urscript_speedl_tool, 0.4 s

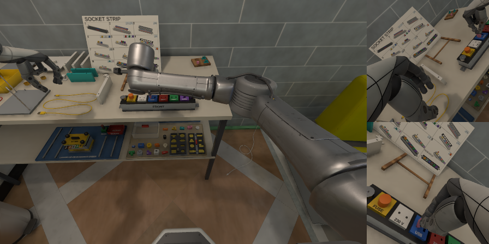R -148 430 562, -1 100 0, -2 -1 100, 0, tips 17 44 134, 19 56 136, 7 47 76, -11 44 68. L -461 318 453, 0 100 0, -32 0 -95, 33, tips 15 -26 134, 26 -76 135, 7 -75 135, -11 -43 71. Base. Camera 1370, 0 75 66, 100 0 0

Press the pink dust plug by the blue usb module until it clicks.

speedl(in_tool([-0.001, -0.002, 0.006, 0.00, 0.00, -0.01]), a=5) # right
rq_move(255) # right
set_thumb([-0.002, 0.002, 0.000]) # right
set_index([0.000, -0.005, -0.001]) # right
set_middle([0.000, 0.000, -0.011]) # right
set_ring([0.000, 0.003, -0.010]) # right
speedl(in_tool([0.000, -0.001, 0.001, 0.00, 0.00, 0.00]), a=5) # left
rq_move(174) # left
set_thumb([0.000, 0.000, 0.000]) # left
set_index([0.000, 0.000, 0.000]) # left
set_middle([0.000, 0.000, 0.000]) # left
set_ring([0.000, 0.000, 0.000]) # left
set_base([0.000, 0.000, 0.000])
